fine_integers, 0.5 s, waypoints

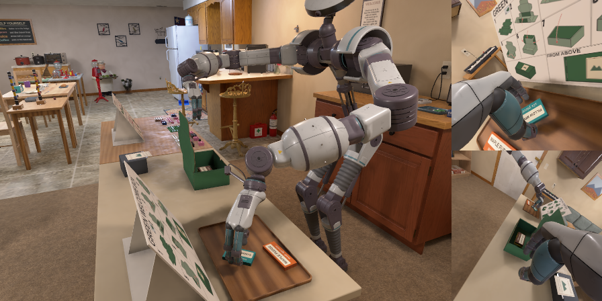R 710 -229 238, 1 0 -100, 16 99 0, 34, tips 22 31 153, 29 86 154, 6 86 155. L 843 581 36, 2 2 -100, -68 -73 -3, 66, tips 22 -15 153, 30 -101 155, 6 -101 155. Base. Camera 1126 1207 586, -35 -87 -35, -93 38 -2
71017,-22926,23782,2550,31254,5,3401,2151,3127,15348,2934,8565,15439,581,8572,15472,84280,58084,3567,-28984,11447,-208,6584,2170,-1475,15307,2977,-10077,15491,628,-10120,15468,0,0,0

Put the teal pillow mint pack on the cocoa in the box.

71084,-22977,23727,2552,31260,10,3357,2165,3130,15353,2931,8601,15437,585,8617,15388,84331,58038,2186,-28961,11512,-193,6465,2152,-1527,15305,2976,-9977,15492,629,-10012,15468,-2,-6,0
